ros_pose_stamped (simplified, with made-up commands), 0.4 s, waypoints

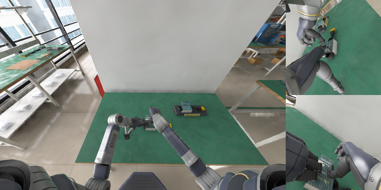R 527 -54 71, 25 11 -96, 96 5 26, 27, tips 16 18 107, 16 76 108, 6 43 74, -10 40 66, -21 39 60. L 431 42 32, 2 -3 -100, -42 90 -3, 96, tips 14 28 116, 18 -120 113, 3 -128 115, -14 -111 116, -28 -104 103. Base. Camera 114 1 714, 71 1 -71, 1 -100 0
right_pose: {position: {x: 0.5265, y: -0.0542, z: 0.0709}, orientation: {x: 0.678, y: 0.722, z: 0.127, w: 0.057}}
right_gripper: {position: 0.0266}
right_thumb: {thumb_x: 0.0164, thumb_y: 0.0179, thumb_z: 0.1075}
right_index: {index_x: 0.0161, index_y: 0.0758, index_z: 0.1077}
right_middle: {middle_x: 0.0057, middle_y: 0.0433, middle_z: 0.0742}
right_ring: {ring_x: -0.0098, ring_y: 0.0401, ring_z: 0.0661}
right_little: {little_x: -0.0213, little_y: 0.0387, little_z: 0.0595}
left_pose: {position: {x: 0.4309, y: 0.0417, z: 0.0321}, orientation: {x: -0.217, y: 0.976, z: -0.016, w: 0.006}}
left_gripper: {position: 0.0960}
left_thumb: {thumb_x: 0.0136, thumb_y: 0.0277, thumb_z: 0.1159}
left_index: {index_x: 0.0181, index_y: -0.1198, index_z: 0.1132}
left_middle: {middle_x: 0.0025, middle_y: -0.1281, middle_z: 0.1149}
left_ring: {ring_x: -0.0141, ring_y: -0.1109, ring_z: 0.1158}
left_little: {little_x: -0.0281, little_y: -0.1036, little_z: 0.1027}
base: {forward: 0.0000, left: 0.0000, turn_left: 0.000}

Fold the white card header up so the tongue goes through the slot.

right_pose: {position: {x: 0.5397, y: -0.0559, z: 0.0644}, orientation: {x: 0.659, y: 0.746, z: 0.093, w: 0.041}}
right_gripper: {position: 0.0077}
right_thumb: {thumb_x: 0.0174, thumb_y: 0.0300, thumb_z: 0.1065}
right_index: {index_x: 0.0180, index_y: 0.0636, index_z: 0.1077}
right_middle: {middle_x: 0.0062, middle_y: 0.0435, middle_z: 0.0737}
right_ring: {ring_x: -0.0099, ring_y: 0.0400, ring_z: 0.0652}
right_little: {little_x: -0.0211, little_y: 0.0388, little_z: 0.0591}
left_pose: {position: {x: 0.4291, y: 0.0433, z: 0.0229}, orientation: {x: -0.217, y: 0.976, z: -0.008, w: 0.002}}
left_thumb: {thumb_x: 0.0133, thumb_y: 0.0269, thumb_z: 0.1165}
left_index: {index_x: 0.0179, index_y: -0.1200, index_z: 0.1139}
left_middle: {middle_x: 0.0025, middle_y: -0.1272, middle_z: 0.1159}
left_ring: {ring_x: -0.0141, ring_y: -0.1109, ring_z: 0.1157}
left_little: {little_x: -0.0285, little_y: -0.1049, little_z: 0.1025}
base: {forward: -0.0002, left: -0.0001, turn_left: 0.000}
